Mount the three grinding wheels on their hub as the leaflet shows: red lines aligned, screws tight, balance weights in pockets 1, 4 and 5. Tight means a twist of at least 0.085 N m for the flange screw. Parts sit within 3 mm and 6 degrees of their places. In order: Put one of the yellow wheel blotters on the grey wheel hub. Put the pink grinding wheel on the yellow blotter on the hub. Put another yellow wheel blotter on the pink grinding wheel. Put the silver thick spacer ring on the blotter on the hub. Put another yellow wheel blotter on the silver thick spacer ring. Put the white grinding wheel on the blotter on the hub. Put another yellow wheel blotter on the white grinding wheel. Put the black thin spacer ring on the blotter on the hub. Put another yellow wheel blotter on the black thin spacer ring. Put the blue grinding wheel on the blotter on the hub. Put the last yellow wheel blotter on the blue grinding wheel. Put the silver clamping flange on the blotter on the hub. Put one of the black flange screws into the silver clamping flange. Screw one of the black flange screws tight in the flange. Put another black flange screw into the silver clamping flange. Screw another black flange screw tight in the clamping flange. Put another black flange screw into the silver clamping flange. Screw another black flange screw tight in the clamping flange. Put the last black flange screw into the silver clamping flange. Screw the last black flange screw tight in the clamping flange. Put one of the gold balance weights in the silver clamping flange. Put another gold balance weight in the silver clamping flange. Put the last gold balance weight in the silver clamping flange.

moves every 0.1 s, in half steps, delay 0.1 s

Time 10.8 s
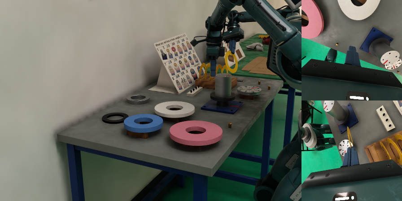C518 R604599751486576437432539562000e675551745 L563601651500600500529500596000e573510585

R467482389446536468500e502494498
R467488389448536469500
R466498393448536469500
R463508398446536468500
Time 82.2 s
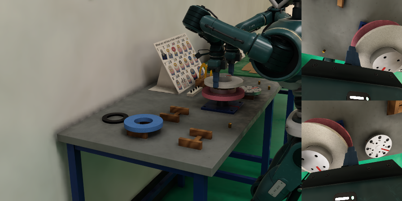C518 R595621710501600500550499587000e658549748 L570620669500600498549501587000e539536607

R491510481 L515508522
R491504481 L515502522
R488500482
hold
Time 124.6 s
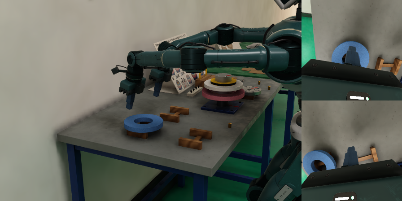C518 R501627659477597512557503582000e580564688 L473626621481597518557496582000e533562555

B490509530
hold
hold
hold
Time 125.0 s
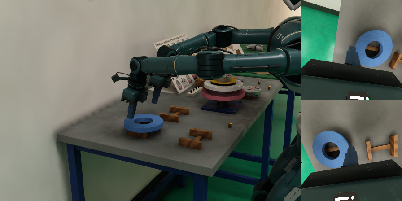C518 R500627639476596510549503587000e575563676 L476626598479596516549496587000e541562538

hold
hold
hold
hold
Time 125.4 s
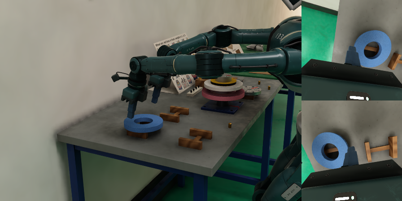C518 R500627640476596510549503587000e575563676 L476626599479597516549496587000e541562539

R500508500 L500508500
R500516498 L500516498
R498526498 L500526498
R498530498 L498532498
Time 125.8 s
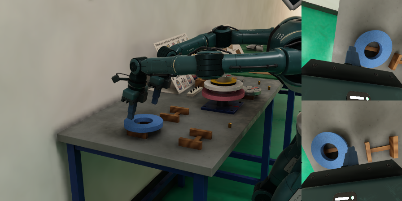C518 R500628640476596510549503587000e575564676 L476627599479597516549496587000e541563539

R501528496 L498528498
R501520496 L500520498
R500512498 L500510500
hold
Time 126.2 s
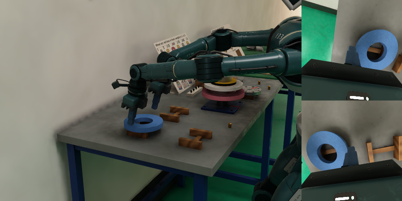C518 R500634640476596510549503587000e575567675 L475633599480597516549496587000e541565540

hold
hold
R500500500 L500502500
R498504500 L500504502
R498508498 L500508502
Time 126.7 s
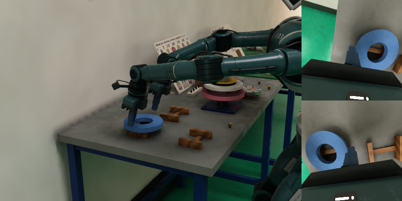C518 R500635640476596510549503587000e575568675 L475634599479597516549496587000e541566540

R499510496 L499510504
R498510498 L499512504
R498512498 L499512504
R500512498 L500512502
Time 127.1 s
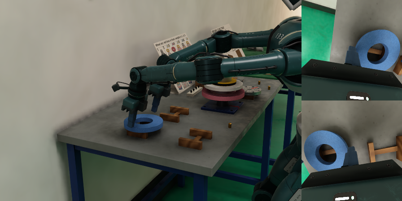C518 R499637639476596510549503587000e575569674 L475636600479597516549496587000e541567541

R501512496 L500512502
R498512498 L500512502
R498512498 L500510502
R498512498 L502510502
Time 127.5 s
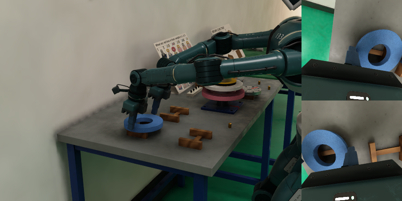C518 R499639639476596510549503587000e575570672 L475638600479597516549496587000e541568542

R500512500 L502512502
R500512500 L502512502
R500510500 L500510500
R498508498 L500508500
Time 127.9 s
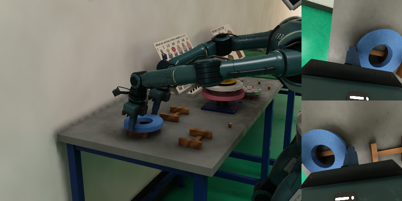C518 R499642638476596510549503587000e575572672 L475640601479597516549496587000e541569542

R498506498 L500506500
hold
R500500500
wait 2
R497500494 L503500506
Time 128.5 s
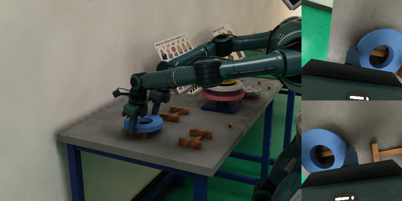C518 R499643638476596510549503587000e575573671 L475641601479597516549496587000e541570543

R493500489 L506500513
R492500483 L510500515
R491500479 L511498522
R491492477 L513492522
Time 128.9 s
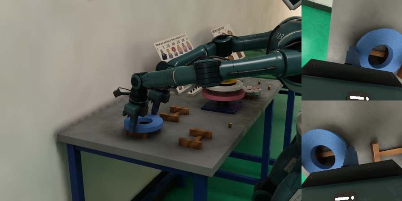C518 R498643638476597511549502587000e575573668 L476641601479597515549497587000e541570543

R497482479 L515480524
R506462487496496503500 L524462531
R519444496496494503500 L537446541506500499500
R533436508494492503500 L553436554506498497500
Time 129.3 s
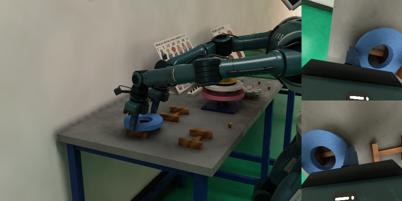C518 R498640638477597513550500587000e574571669 L477639601478597513548499588000e541568542

R546434516494492503500 L566434561506498497500
R552432521494492503500 L574434566506498497500
R554432521494492503500 L576434567506498499500
R552432521494492503500 L576434567508498497500
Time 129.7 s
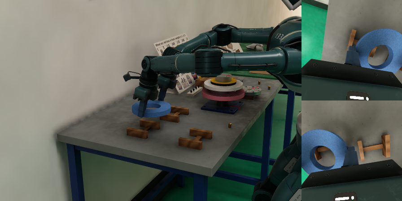C518 R507628646477596513547500588000e578562686 L487626608478597511544500590000e541560541

R552432521494490503500 L576434567508498497500
R552434521492490503500 L578434567508498497500e504456519
R555436524492492503500 L580438567506498499500e502460527
R557444526494492501500 L581444569506498499500e504464529
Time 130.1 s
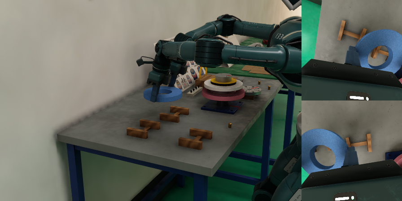C518 R519615655476596511543500590000e586554702 L500614617477597511541499591000e541552542

R557452528494490501500 L581452569
R559462528492490503500 L585464572508500497500
R562470531492490503500 L589472575508498497500
R564480531494490503500 L593482577508498497500
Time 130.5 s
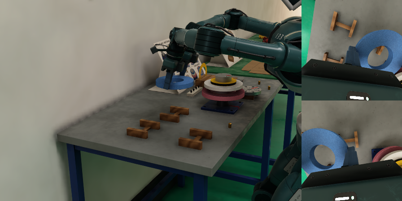C518 R532607666476597511540500592000e597549715 L514605627477597509537500593000e542546548

R566486533494492503500 L593488577508498499500
R566492535494492503500e576500553 L594492579508498499500
R568494535492490503500 L596492580
R568494535492490503500 L596494580508500497500
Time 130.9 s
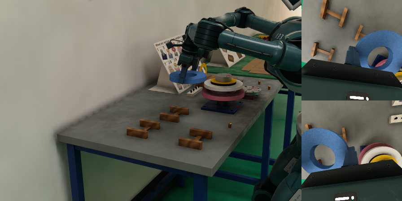C518 R546605677476597510537500593000e612549727 L529604638476597508533500594000e543543559

R568494533494490503500 L597494578510498497500
R566494533494490503500 L595492577510498499500
R566494533494490503500 L594492579510498499500
R568494535492490503500 L596492582510498497500
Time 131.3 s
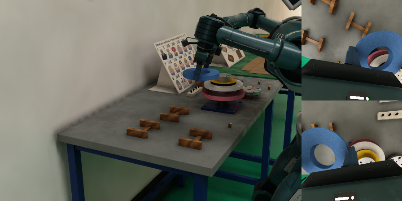C518 R562605689475596509533500595000e631552736 L546604649476597507530501595000e546541572

R568494535492490501500 L596494580510498497500
R566496533494490501500 L596494580510498497500
R564498531494490503500 L591494577510498497500
R555502524 L581500569510500497500
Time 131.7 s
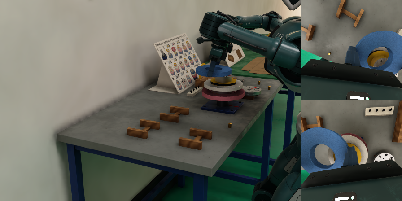C518 R576605701475597508529500596000e652558739 L563604661475597506526501597000e552540587

R543508512492492503500 L569504560510500497500e535500551
R525512497 L546508545e526498534
R508510485 L526508534e513504520
R499506478 L517502526
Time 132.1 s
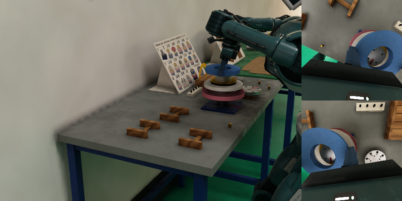C518 R587606710475596507527500596000e668562738 L574605669475597505524501597000e559539598

hold
hold
hold
L513494524
L513496524
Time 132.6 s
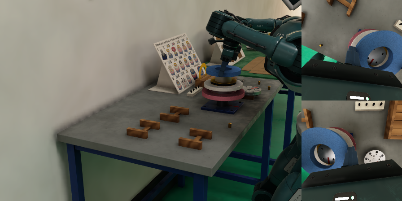C518 R587607710475597507527500596000e669563738 L575606669475597505524501597000e559540598

R495500475 L515498524
R495504475 L515502524
R497508475492494501500 L515506524
R498510473 L515506522511502495500
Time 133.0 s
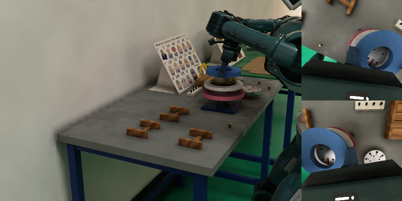C518 R587608710475597507527500596000e669563737 L575608669475597505524501597000e559540598

R498510473492496501500 L515506522
R495508475 L513504522
R495506475 L513502524
R495504475 L513500524
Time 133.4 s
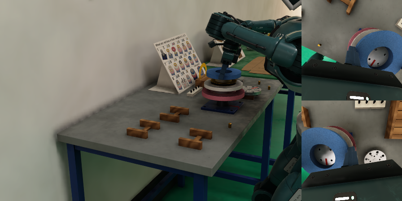C518 R588611710476597507527500596000e669563737 L575610669476597505523501597000e559542599

hold
hold
hold
R494506473 L513502524
R494514473 L513510524
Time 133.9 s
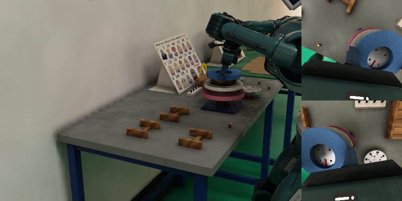C518 R588611710476597507527500596000e669563737 L575610669476597505523501597000e559542599

R493520475 L513516524
R495522475 L515518524510504497500
R496518473 L513514524
R496510473 L513508524
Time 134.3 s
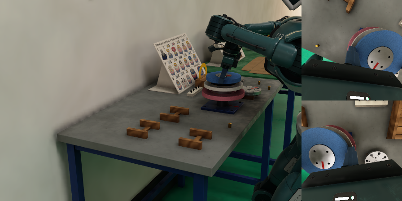C518 R588616710476597507527500596000e670564737 L575615669475597505524501597000e559544599

hold
hold
R495502479 L512498518
R496502483 L510498513
R499500492 L507494505
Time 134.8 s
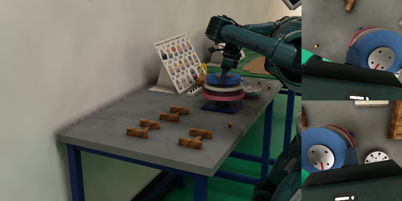C518 R588616710476597507526500596000e670564737 L575616669476597506524500597000e559545599

R502494502 L503488494
R495476507496490501500 L495470477504502497500
R481460509500484500500 L487456460
R456464510503472496500 L478460441499502496500
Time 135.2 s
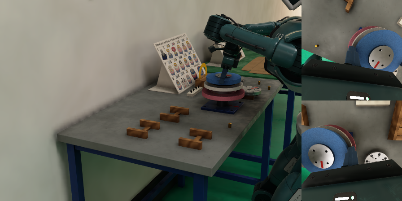C518 R587615711475597503523502597000e671564737 L575613667477597509525497597000e557543596

R434476509505458493500 L468470423497502494500
R412486508505446491500e404472511 L462482408497502492500
R400494505507438491500e387466503 L459488400497502490500
R396500506507436491500 L460492396495502489500
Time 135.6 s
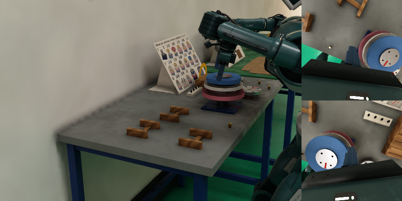C518 R575609713479598499495499600000e657560739 L569606652481598508526497596000e549539580

R396502508507436491520 L460492396493502491500
R396500508507434491500 L459490398495502491500
R396500508509434491500 L458490395495500491500
R396502508509434491500 L458492395495502491500
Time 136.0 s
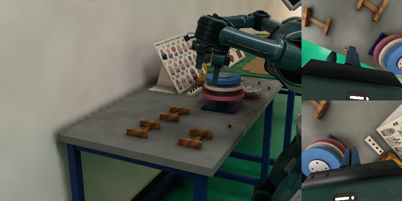C518 R553609714487599496450497586009e632555737 L561604630487599506527497596000e544540556

R394502508509434491500 L458492395495502491500
R396502510509436491500 L460492396493502491500
R402502509509440491500 L460490396493502491500e526510397
R425500506507452495500 L459490398495502491500e533510402
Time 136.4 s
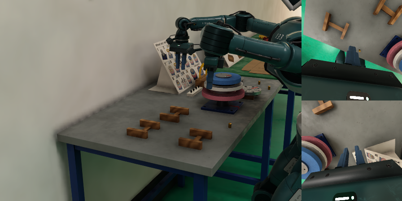C518 R531609716496600498416498553020e608555725 L552602608493600503528499596000e546543532

R449500505504466497500 L460490404497502492500
R475502505 L472494424497502494500
R492502503502496500500 L479496449497500496500
L489498474
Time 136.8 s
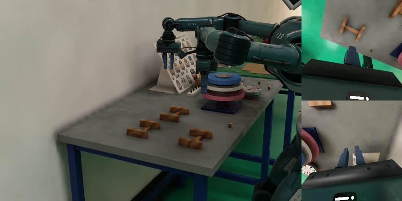C518 R519609716500600500405500530020e594555713 L544600589499600502530499595000e553546513

hold
R500500502500500500500
hold
hold
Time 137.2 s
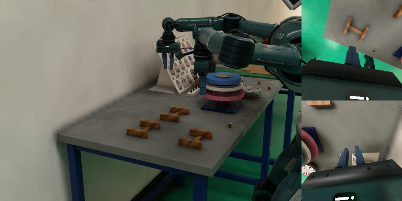C518 R519609717500600500405500530020e594555714 L543600585500600500530500595000e554547511

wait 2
B500499499
B500495497
B499489494
B498483491
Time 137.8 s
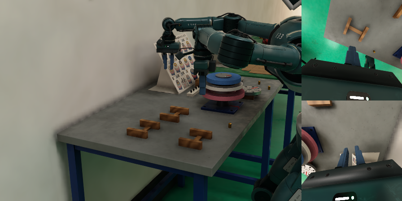C518 R519609717500600500405500530020e595555714 L543600586500600500530500595000e554547512

B497479488
B497474485
B497470482
B496467480
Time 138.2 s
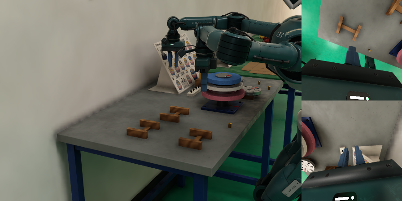C518 R527609729500600500406500533020e602555724 L546600597500600500533500594000e555547523

B495465479
B495463479
B496462478
B496462478
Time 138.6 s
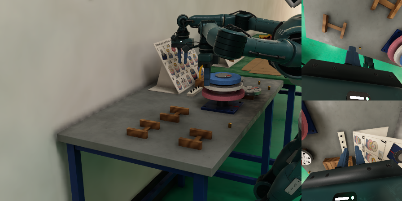C518 R541609750500600500408500539020e615555739 L552600617500600500539500592000e556547542

B495464479
B495466480
B496469481
B497472484
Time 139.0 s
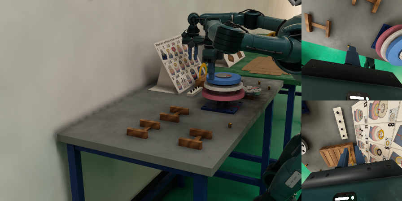C518 R557609770500600500411500545020e631555755 L560600637500600500544500590000e559547561

B498476486
B498481489
B498486492
B499492495
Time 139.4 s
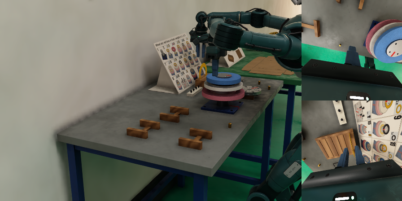C518 R568610784500600500413500549020e641555765 L565600650500600500548500588000e562547575

hold
hold
hold
hold
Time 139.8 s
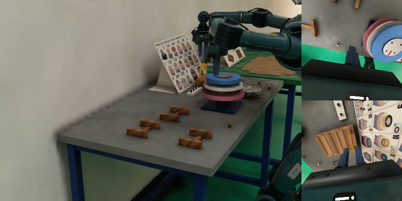C518 R570610786500600500413500549020e643555767 L566600653500600500549500587000e562547577

hold
hold
hold
R501506504
R505514511
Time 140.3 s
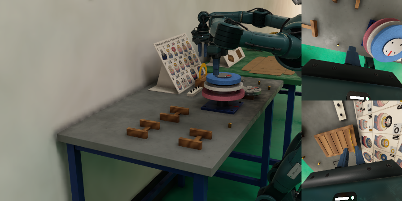C518 R570609786500600500413500549020e643555767 L566600653500600500549500587000e562547577

R508526515
R508532515
R505528511
R501520504
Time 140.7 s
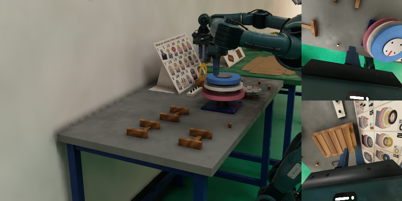C518 R571614788500600500413500549020e644557768 L566600653500600500549500587000e562547577

R500510500
hold
R500500500
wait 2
R500506500
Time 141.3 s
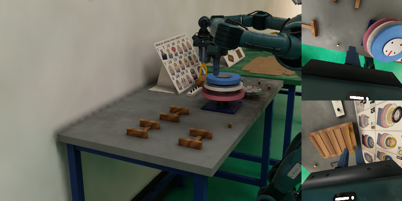C518 R572617789500600500413500549020e644559768 L566600653500600500549500587000e562547577

R500514498
R502524498
R502530498
R502528498
